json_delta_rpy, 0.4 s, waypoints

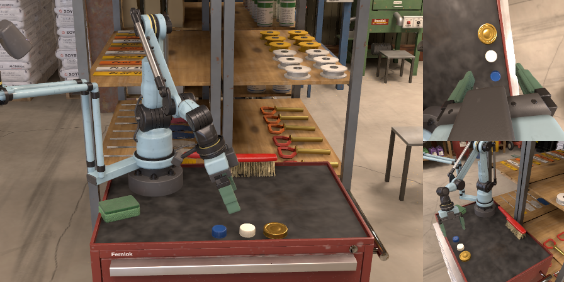R 343 -66 106, 25 25 -94, 71 -71 0, 94. Camera 1106 -972 721, -63 69 -37, 74 67 0

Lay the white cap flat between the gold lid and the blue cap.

{"arm": {"position": {"x": -9.3, "y": -14.4, "z": 28.3}, "rotation": {"roll": 0.0, "pitch": -0.1, "yaw": 0.1}}}
